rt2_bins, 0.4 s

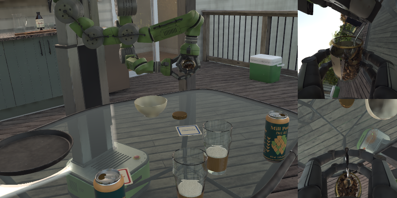R 549 96 150, -9 -10 -99, -89 -45 12, 4, tips 18 -11 131, 18 9 131, -18 9 130, -18 -9 130. L 498 197 151, 81 58 -7, 18 -36 -91, 66, tips 19 41 146, 18 -41 146, -18 -42 146, -18 40 146. Camera 1283 -1107 518, -60 73 -33, 78 62 -5

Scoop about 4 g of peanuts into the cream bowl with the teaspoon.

0 128 128 135 128 128 128 255 128 128 128 128 128 128 128 128 128 128 128 128 128 128 128 127 127 128 151 128 128 128 128 128 128 128 128 128 128 128 128
